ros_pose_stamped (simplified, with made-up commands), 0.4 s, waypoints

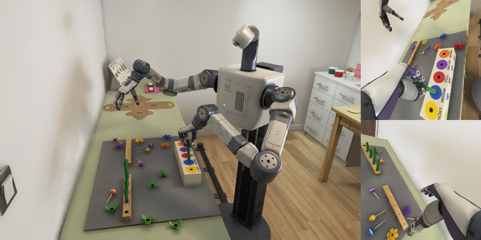R 470 -450 280, 0 0 -100, 100 0 0, 96, tips 15 -12 123, 21 106 124, 4 106 125, -13 107 122, -28 104 102. L 369 -53 180, -1 0 -100, -26 96 1, 5, tips 14 -37 125, 23 -53 125, 6 -59 126, -10 -42 58, -22 -40 53. Base. Camera 1101 789 806, -57 -71 -41, -78 62 1
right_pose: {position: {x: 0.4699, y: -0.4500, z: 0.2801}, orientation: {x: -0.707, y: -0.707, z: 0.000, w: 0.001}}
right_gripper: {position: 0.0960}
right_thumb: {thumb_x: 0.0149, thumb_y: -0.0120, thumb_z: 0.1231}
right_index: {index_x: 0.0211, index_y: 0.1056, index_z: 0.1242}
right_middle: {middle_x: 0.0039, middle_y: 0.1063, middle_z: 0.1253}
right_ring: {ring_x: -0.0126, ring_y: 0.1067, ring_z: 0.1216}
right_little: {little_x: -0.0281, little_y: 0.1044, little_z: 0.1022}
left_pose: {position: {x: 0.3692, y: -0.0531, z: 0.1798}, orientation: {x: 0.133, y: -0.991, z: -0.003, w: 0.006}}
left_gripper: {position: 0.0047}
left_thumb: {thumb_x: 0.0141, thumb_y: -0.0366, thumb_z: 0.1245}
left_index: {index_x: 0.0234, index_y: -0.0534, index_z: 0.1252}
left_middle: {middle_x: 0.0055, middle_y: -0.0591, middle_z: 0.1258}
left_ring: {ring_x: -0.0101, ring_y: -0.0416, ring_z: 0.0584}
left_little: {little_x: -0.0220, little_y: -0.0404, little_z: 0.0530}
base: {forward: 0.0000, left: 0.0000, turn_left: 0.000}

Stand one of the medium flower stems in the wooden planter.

right_pose: {position: {x: 0.4699, y: -0.4503, z: 0.2797}, orientation: {x: -0.707, y: -0.708, z: 0.000, w: 0.001}}
left_pose: {position: {x: 0.3658, y: -0.0501, z: 0.1744}, orientation: {x: 0.133, y: -0.991, z: 0.017, w: -0.018}}
left_gripper: {position: 0.0000}
left_thumb: {thumb_x: 0.0126, thumb_y: -0.0422, thumb_z: 0.1226}
left_index: {index_x: 0.0231, index_y: -0.0523, index_z: 0.1246}
left_middle: {middle_x: 0.0055, middle_y: -0.0525, middle_z: 0.1226}
left_ring: {ring_x: -0.0103, ring_y: -0.0426, ring_z: 0.0573}
left_little: {little_x: -0.0217, little_y: -0.0413, little_z: 0.0521}
base: {forward: 0.0001, left: 0.0000, turn_left: 0.000}
